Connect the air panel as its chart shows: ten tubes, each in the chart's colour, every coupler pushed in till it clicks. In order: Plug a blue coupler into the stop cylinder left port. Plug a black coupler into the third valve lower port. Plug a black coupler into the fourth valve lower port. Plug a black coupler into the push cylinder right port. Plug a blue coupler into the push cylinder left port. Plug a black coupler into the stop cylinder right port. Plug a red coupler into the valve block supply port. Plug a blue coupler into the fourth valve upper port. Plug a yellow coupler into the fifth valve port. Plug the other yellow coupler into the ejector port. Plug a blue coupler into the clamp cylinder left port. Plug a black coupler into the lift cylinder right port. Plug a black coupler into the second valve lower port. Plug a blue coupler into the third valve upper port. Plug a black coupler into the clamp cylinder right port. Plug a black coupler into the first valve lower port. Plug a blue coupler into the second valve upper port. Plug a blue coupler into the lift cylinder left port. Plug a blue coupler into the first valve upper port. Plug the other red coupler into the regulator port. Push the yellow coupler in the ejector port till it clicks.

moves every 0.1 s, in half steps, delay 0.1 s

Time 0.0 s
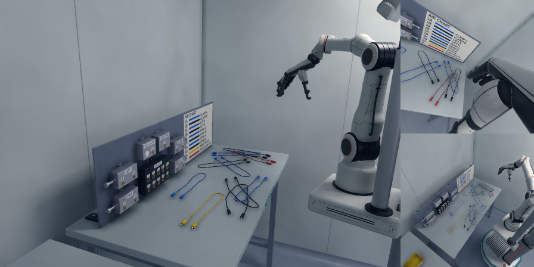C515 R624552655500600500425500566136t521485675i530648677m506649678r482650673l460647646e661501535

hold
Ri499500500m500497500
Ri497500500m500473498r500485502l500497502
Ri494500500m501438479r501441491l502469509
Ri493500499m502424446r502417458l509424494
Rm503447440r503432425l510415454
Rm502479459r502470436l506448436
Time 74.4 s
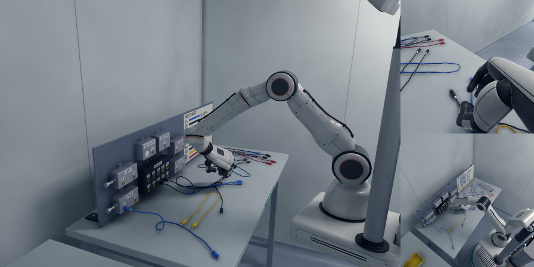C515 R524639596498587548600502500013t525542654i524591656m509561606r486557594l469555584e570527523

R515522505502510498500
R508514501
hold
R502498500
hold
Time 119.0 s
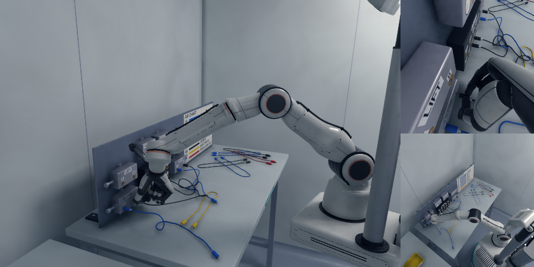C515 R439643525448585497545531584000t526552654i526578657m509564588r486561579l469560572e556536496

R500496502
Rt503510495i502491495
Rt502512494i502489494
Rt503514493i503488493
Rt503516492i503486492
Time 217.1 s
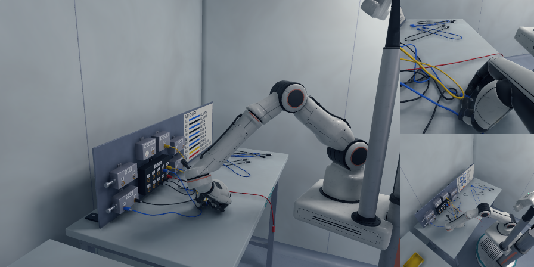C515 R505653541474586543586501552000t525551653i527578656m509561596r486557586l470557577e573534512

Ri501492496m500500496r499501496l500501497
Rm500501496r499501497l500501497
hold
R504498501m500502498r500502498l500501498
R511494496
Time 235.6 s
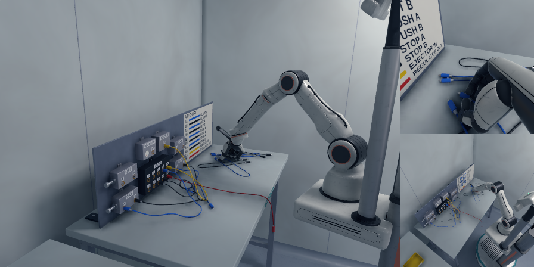C515 R534653682456586525549500587000t525551653i526579655m509562602r486557591l470556582e599528578

Rt500503500i500498500m500500496r500500496l501501496
Rt500502500m500500496r500501496
Rt500503500m500500496r500501496l500501497
Rt501504499i501496499m500500496r500501496l500501497
Rt501505498i501495498m500500496r499501496l500501497
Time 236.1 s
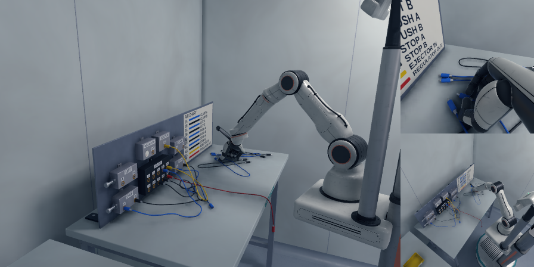C515 R534653682456586525549500587000t525551653i526579655m509562595r486558585l470558576e599528578

Rt501506498m500501496r499501497l500501497
Rt501507498i501494497r499501497
Rm500502498r500502498l500501498
Rt501508498i501493497
Rm500501499r500502499
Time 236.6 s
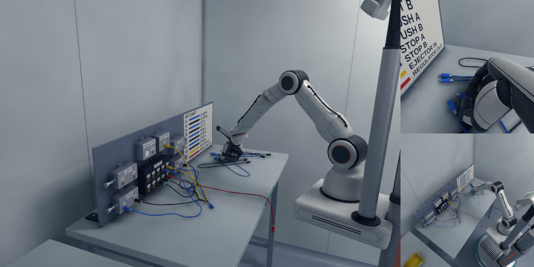C515 R534653682456586525549500587000t525552653i526579656m509564590r486560580l469560572e599528578

R502496498t501510496i502490495
R502484500t502515493i503485492l500500501
R500466500
R500444500t502512495i502488494m500500499r499501499l500500499
R500428498502502502500t501507497i501493496
R501408496503504505500t501508497i501492496l501500499
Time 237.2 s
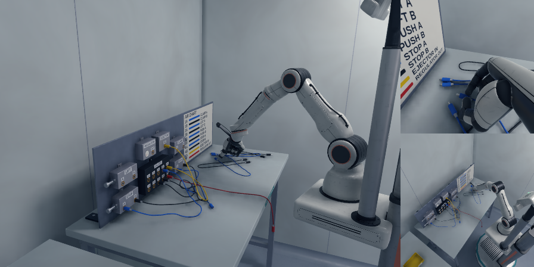C515 R534644682456586525550500587000t524552654i526578656m509564589r485561579l468560572e602523574

R501394494505506505500t502510496i502490495l501500500
R501382494505506505500t502512495i502488494
R501374494505506505500t503514494i503487493
R501370494505506507500t503516492i503485491
R499372494505504507500t503517491i503484490
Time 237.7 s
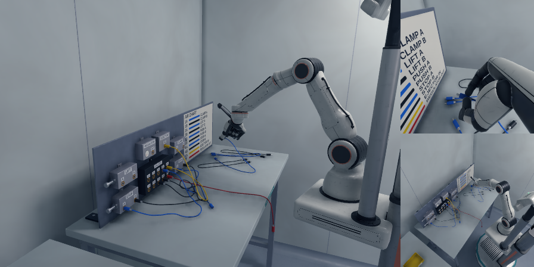C515 R534613681453582532555498584000t524552654i527578657m509564588r485561579l468560572e611512562

R499376496505504507500
R498374498507504509500
R499372496507502509500
R499370496507502509500i499484490
R499372496507502509500t502516492i499485491
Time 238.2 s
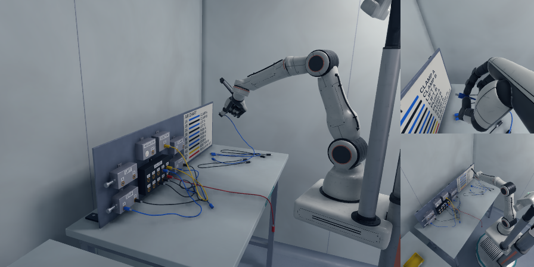C515 R533579680448576539558498582000t525552654i530578657m509564588r485561579l468560572e619506552

R497374495507500509500t503517491i499484490
R497372495509500508500
R499372496509498508500
R501376496508498510500t502513493i496487492
R503374494510498510500t503514492i496486491
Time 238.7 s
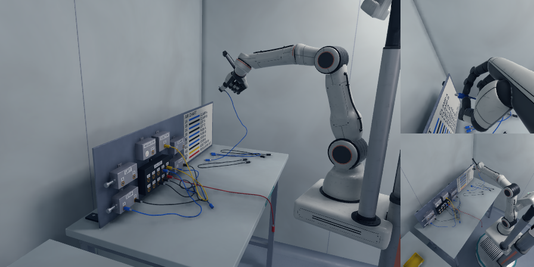C515 R532543680442569544558497581000t525552655i533578657m509564588r485561579l468560572e624504547

R503374492511498508500t504516492i499485491
R505372493511498508500t504517491
R510374492511498508500
R514380488511498506500t502516491i496484490
R521386483511500506500t503515492i495485491
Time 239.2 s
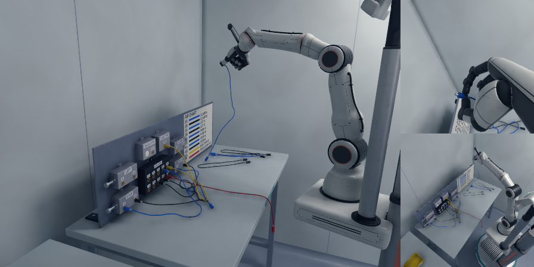C515 R533509678437560549557493582000t526552655i535578657m509564588r485561579l468560572e626503545

R528400478509500506500t503516491i494485490
R540424470503502505500t504515492i494486491
R551446462499504504500t505517491
R563470452494506501500t505518490
R568494447490506500500
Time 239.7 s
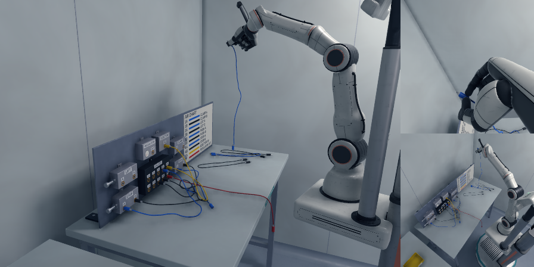C515 R543488670436556552559493580000t525552655i526578657m509564588r485561579l468560572e632501539

R564518446486506498500
R555544451484508497500
R543566453483508495500
R526582456481504495500
R504596456481502495500
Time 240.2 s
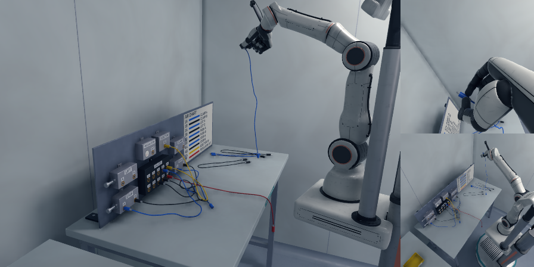C515 R557498656440563549564502577000t526552655i526578657m509564588r485561579l468560572e643500526

R483604458483500495500
R466610460482498497500
R454608462482496497500
R446608462482494497500
R439602463486492498500
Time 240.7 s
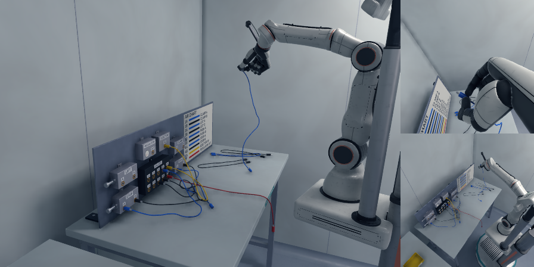C515 R550527645441571538563512577000t526552655i526578657m509564588r485561579l468560572e645500525

R435602462487490496500
R435596462489490496500
R434596460488490498500
R434592460488490498500
R430592457488490498500
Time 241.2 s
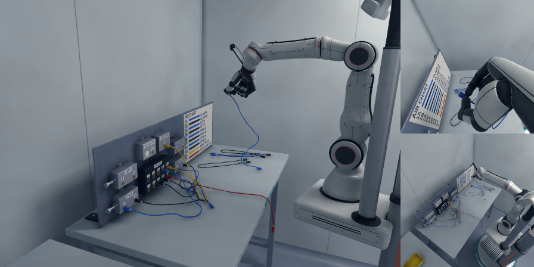C515 R531555633441577525557518580000t526552655i526578657m509564588r485561579l468560572e638500531

R431588456490490498500
R429590451490488498500
R429588451490488498500
R429586451490488498500
R430584449490488498500
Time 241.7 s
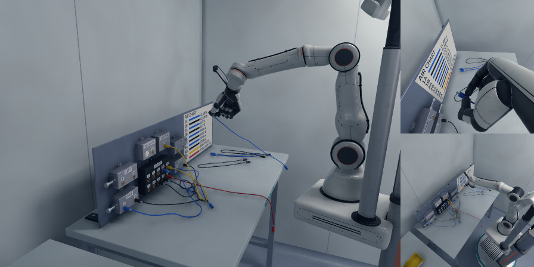C515 R511581620442580512550524583000t526552655i526578657m509564588r485561579l468560572e624502537

R432584450490488498500
R430584449492486499500t503518490
R433580452492486499500
R438574459492488501500
R448566475496492501500
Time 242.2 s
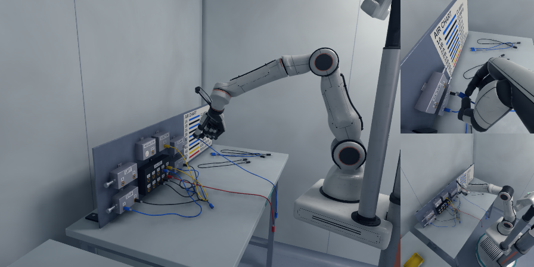C515 R492604605444583499542529586000t526552655i526578657m509564588r485561579l468560572e607508541

R457556491498496502500
R471542503498498502500
R482528509
R493510507
R500498502i503486492
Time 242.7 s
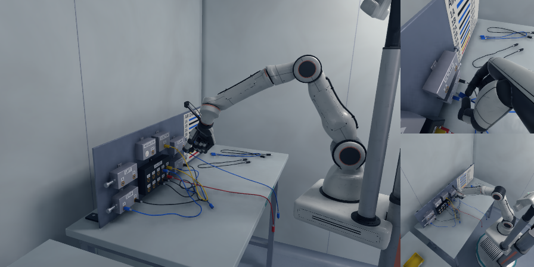C515 R483617604444583496540531586000t526552655i526578657m509564588r485561579l468560572e598513544

Rt502514493i502490495
Rt502509495i501494497m500501499r500501499
Rr500501500
Rm500500501
R504498503t501508496
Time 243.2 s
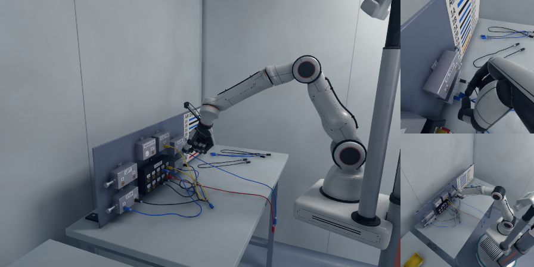C515 R483617604443582496539531587000t526552654i526578657m509565588r485562579l469560572e598512544

hold
hold
R502496500
hold
hold
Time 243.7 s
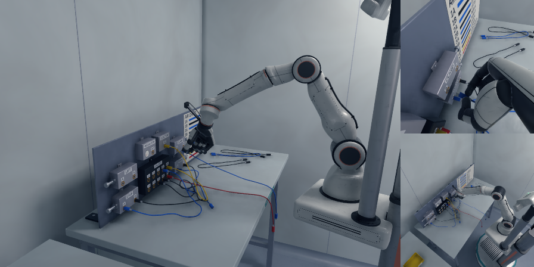C515 R483617604443582496539531587000t526552654i526578657m509564589r486562579l469560572e598512544

hold
R493498507499498496500
R484498511497494491500
R481500515495492491500
R482498513495494491500
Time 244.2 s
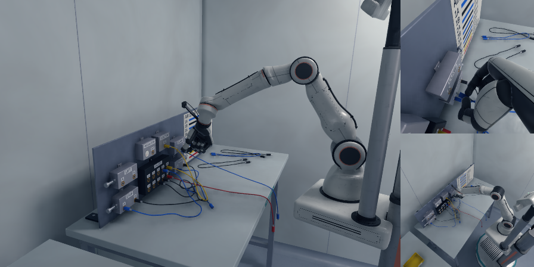C515 R480617605447585493538531587000t526552654i526578657m509564589r486562579l469560572e595515546

R488496510t501509495
R495496505t501508496
R500496502500500502500
R500498502
R500498502
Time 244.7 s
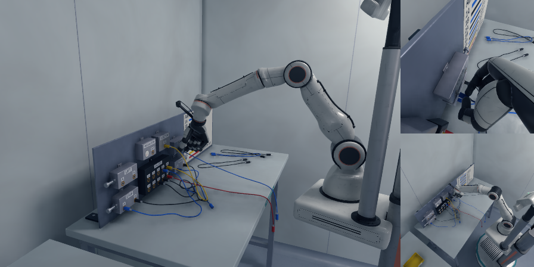C515 R477617607450586491538531587000t525552654i526578657m509564589r486562579l469560572e592517548

R500496502
R500494502t502509495i501493496
Rt502511494i501491495
Rt503513493i502489494
Rt503514492i503487493
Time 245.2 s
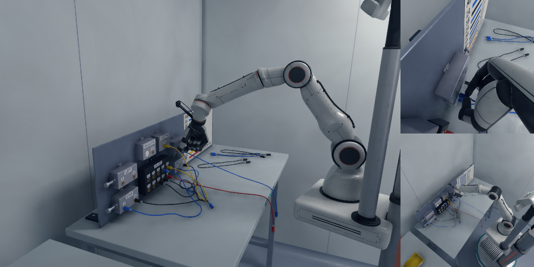C515 R477617607450586491538531587000t525552654i526579657m509564589r486562579l469560572e592517548

Rt503516492i503486492
Rt503517491i503484491
hold
R498494500
R498496502
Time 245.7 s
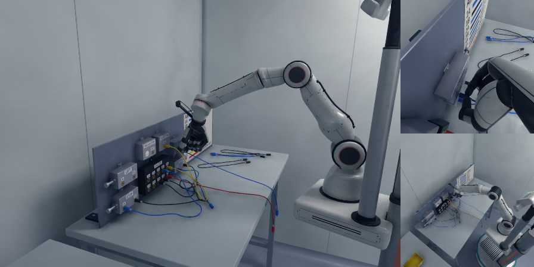C515 R477617607450586491538531587000t525552654i526579657m509564589r486562579l469560572e592517548

R496494501
R496494501
R494494501
R493494503
R493492503
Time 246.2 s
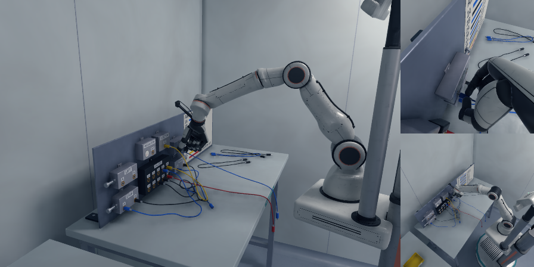C515 R476617607450586491538531587000t525553654i526579657m509564589r486562579l469560572e591518548

R493492503
R491492503
hold
R489492502
hold
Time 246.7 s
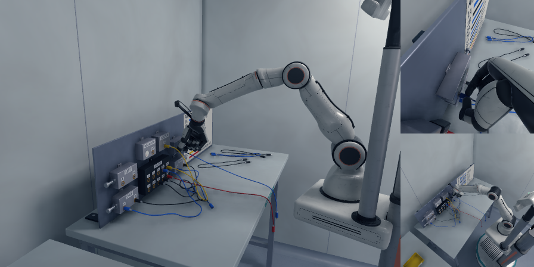C515 R476617608450586491538531587000t524553654i526579657m509564589r486562579l469560572e590518548

R489492502
R487492504
hold
R491494503
R489494502
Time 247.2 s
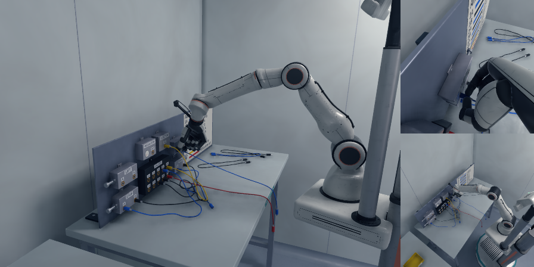C515 R475617608450586491538531587000t524553654i526579657m509564589r486562579l469560572e590519549

hold
hold
hold
hold
R496496501t504512494i502488494
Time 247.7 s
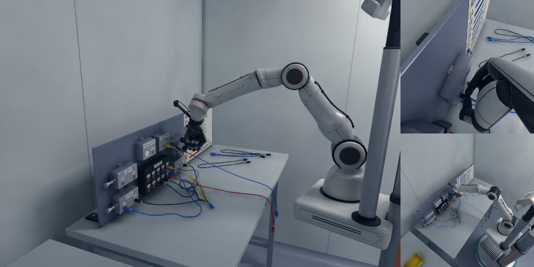C515 R475617608450586491538531587000t523553654i526579657m509564589r486562579l469560572e590519549

R500496500500500500500t501504498i500496498
R502496500t500499500i500501500l500500501
Rt500498500i500502500l500500501
Rt500498500i500502500l501500500
R504498499t500497500i500502500l500500499
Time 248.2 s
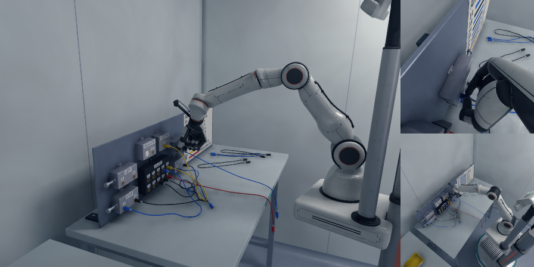C515 R475617609450586491538531587000t523551654i526581657m509564589r485562579l468560572e590519549

R511494498t500494500i499508500m500499503r500499502l501499502
R519486497t501492500i499510499m500498509r500497505l500499504
R529478495t501495500i499507499m500497511r500497510l501498505
R538476492t501498501m500499510r500498505l501497507
R528486493m500500507r500500503l501499504
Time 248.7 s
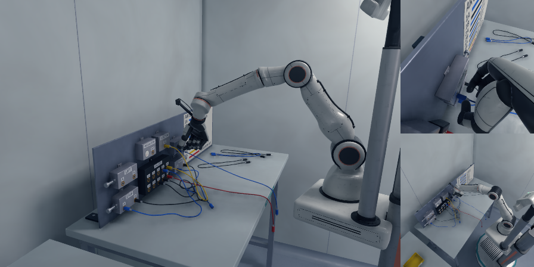C515 R479614607450586491538531587011t524543654i525591656m509561599r486558587l468558577e595515547

Ri500499500m500500503r500500503l501500502
Rm500500503l501500502
Rr500500503
Rr500500503l500500502
Rl500500502
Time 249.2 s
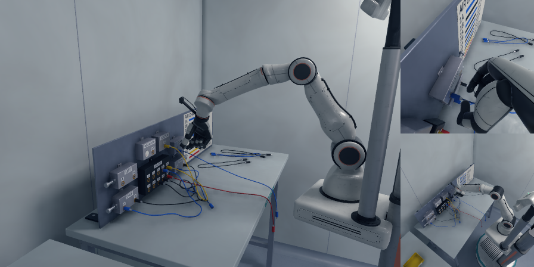C515 R481613607450586491538531587011t524544655i525590656m509561605r486558591l469556582e596514547

Rr500499502
Rl501499502
Rr500499501
hold
hold
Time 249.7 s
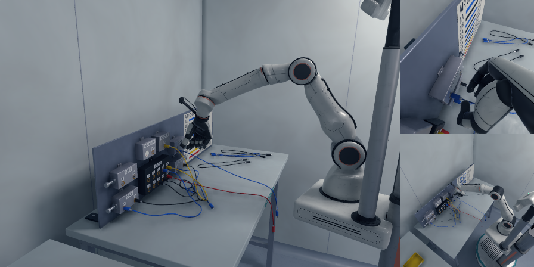C515 R481613607450586491538531587011t524544655i525590656m509561605r486557594l470556584e596514547

hold
hold
hold
hold
hold
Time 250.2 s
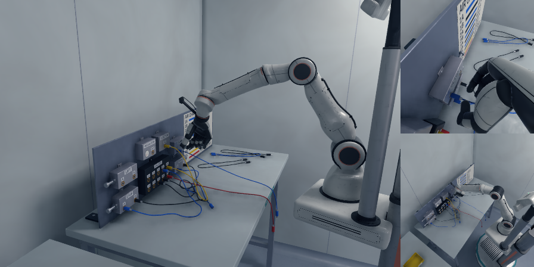C515 R481613607450586491538531587011t524544655i525590656m509561605r486557594l470555584e596514547

hold
R515488496t499494500i499506500
R528478491
R538474492500504500500t500495500
R543482499501510496500
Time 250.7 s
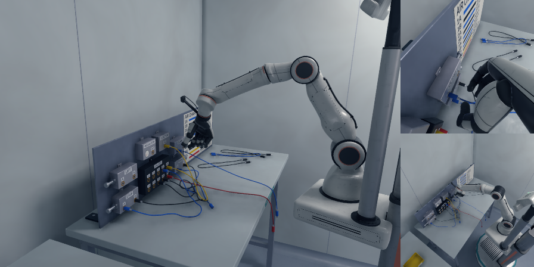C515 R485610606450586491538531587019t523538655i524596656m509561606r486557594l470555584e601511545

R544496514501518494500
R548508529501526492500
R555518544504534489500
R562524553507542485500
R569530561507548485500
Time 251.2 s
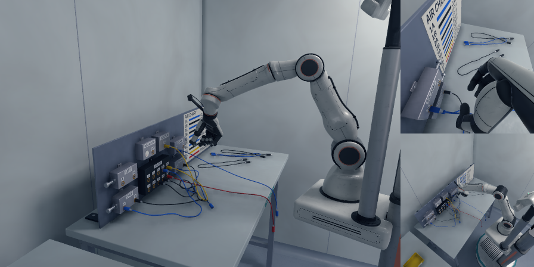C515 R498612613455589504560526576020t524537655i524596656m509561606r486557594l470555584e600512546

R576534566509552485500
R581536569509554483500
R579536569511554486500
R583538571511556486500
R585540572511556486500
